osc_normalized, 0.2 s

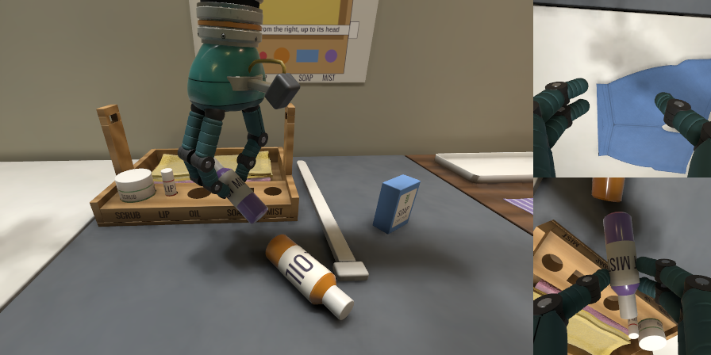R 472 -9 867, 8 6 -99, -65 76 0, 23, tips 0 -19 145, 12 21 146, -12 22 147. L 504 331 968, 0 1 -100, -100 9 0, 65, tips 0 41 145, 12 -41 147, -12 -41 146. Base. Head -9 26. Camera 194 -14 998, 89 -14 -43, -15 -99 0

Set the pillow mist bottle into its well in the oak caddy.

[0.062, -0.057, 0.060, 0.134, -0.167, -0.062, 0.87, 0.000, 0.000, 0.000, 0.000, 0.000, 0.000, 0.000, 0.000, 0.000, 0.000, 0.000, 0.000, 0.000, 0.000, 0.000, -0.04, 0.000, 0.000, 0.000, 0.000, 0.000, 0.000, 0.000, 0.000, 0.000, 0.000, 0.000, 0.000, 0.000, 0.000]
